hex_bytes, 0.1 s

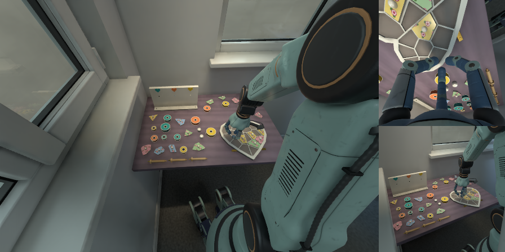R 231 552 373, 0 100 1, -86 1 -51, 17, tips 0 -16 146, 14 9 146, -15 8 146. Base. Camera 632, 0 79 61, 100 0 0

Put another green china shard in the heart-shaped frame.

76E9038027F3806618E0B800800800800800800800800800800800800
